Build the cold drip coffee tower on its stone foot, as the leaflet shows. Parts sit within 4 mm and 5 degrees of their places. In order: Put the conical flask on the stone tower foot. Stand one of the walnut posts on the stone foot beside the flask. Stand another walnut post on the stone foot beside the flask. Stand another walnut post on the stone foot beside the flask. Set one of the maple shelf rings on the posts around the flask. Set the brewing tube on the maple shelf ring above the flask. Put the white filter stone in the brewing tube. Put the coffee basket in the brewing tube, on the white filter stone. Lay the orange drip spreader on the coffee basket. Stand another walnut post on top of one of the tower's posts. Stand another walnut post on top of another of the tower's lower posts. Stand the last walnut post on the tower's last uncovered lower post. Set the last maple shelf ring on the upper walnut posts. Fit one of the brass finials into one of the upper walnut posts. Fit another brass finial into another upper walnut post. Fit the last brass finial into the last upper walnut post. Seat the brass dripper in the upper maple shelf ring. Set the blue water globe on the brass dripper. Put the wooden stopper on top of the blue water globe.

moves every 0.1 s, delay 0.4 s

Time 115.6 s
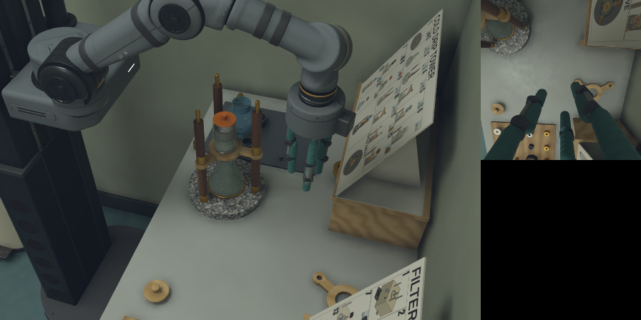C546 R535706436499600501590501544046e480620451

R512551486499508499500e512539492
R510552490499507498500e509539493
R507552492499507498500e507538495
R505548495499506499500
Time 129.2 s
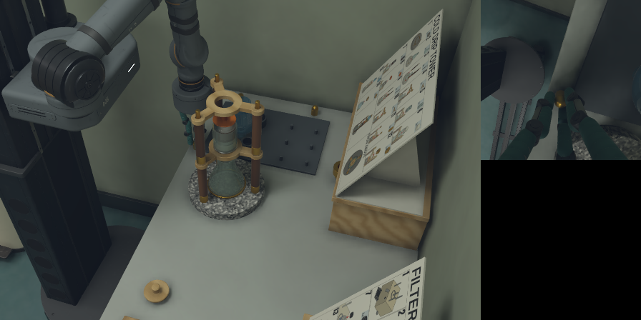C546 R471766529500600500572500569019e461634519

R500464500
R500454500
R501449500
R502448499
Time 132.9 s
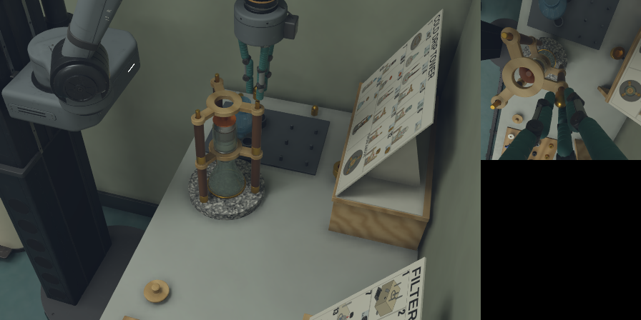C546 R510685484499600500572500569019e454595474

R500506500
R501505500
R500505500
R500505500
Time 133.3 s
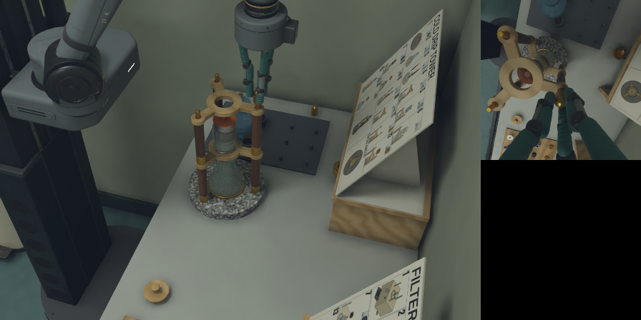C546 R510688484499600500572500569019e455596473

R500506500
hold
hold
R500500500
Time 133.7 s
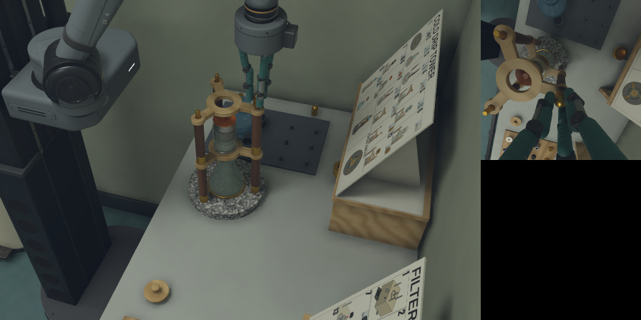C546 R510690484500600500572500569019e456597473

hold
R500500500500500500511
hold
hold
hold
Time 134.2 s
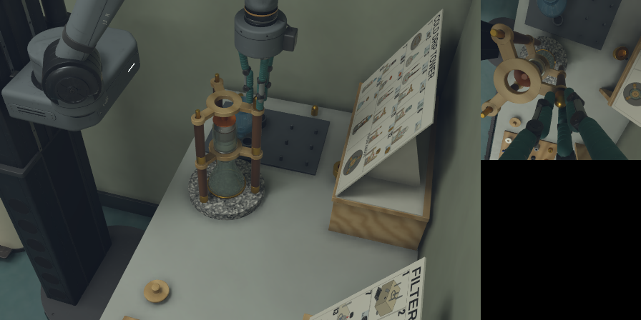C546 R510691484500600501572500569019e456597473

hold
hold
R500486500500500500505
R499474501
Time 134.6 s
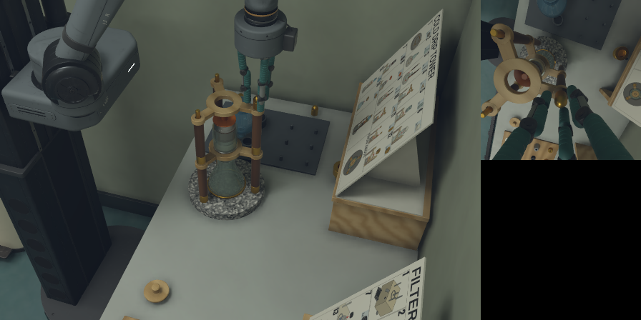C546 R510691484500600501572500569030e456597473

R497473509501499500500
R493482519502498500500
R489497533503497499500
R486510544504496499500
R485518548505495498500
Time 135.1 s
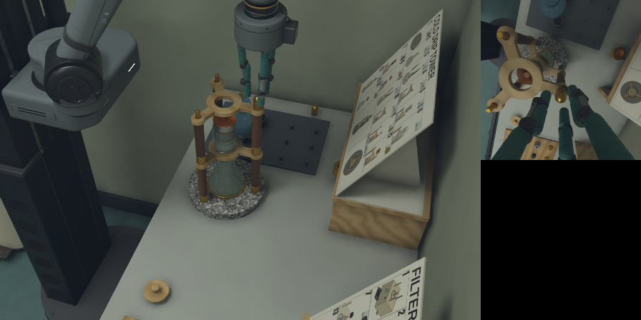C546 R509683486500600501572499569035e453595473

R486523548507495497500
R487527546508494497500
R488530545508493497500
R490532545508493496500
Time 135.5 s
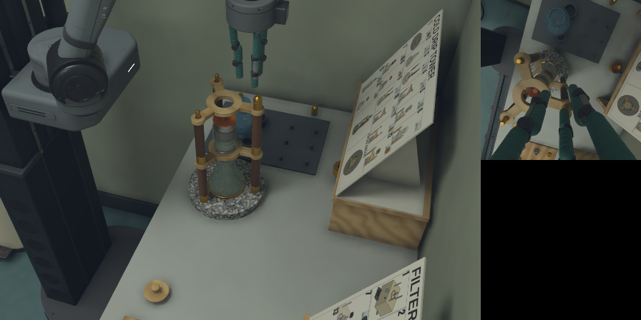C546 R505684500501600506568495573035e450594478

R492533544508494495500
R493534543509493495500
R493535541509493495500
R495536540508493494500
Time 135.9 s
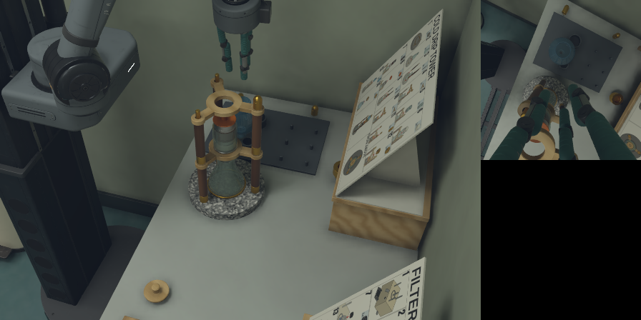C546 R499698523505598517560483578035e451596484

R496537540508493494500e505528522
R498539539508494494500
R499540538508494494500
R501541536507494494500
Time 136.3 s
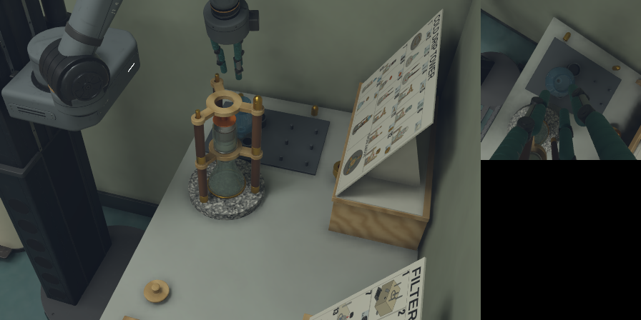C546 R496712539509596527551472581035e455602494

R503542535507494494500
R504542534507495495500
R505543533506496495500
R507540528505497496500
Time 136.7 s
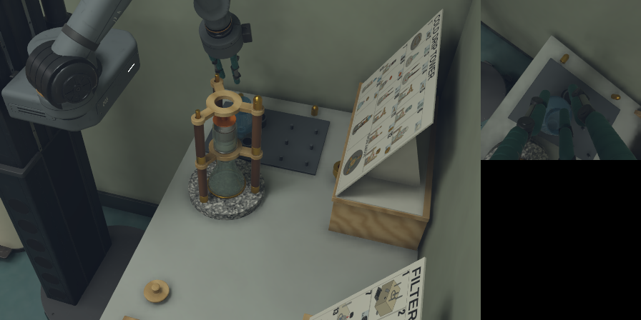C546 R495731558514591539539459582035e456619504

R508535523504498496500
R507522514503499497500
R504510506
R502503502
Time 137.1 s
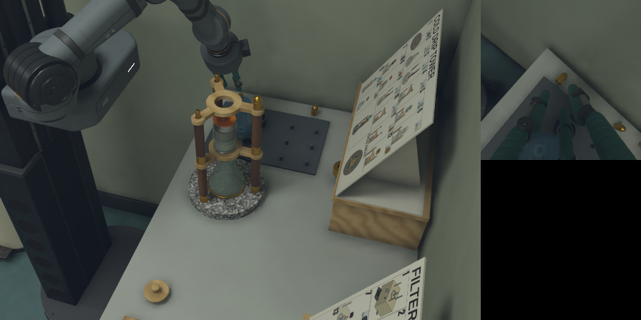C546 R496750571516587546531452582035e456641511

R501501501501500500500
hold
hold
R502506504
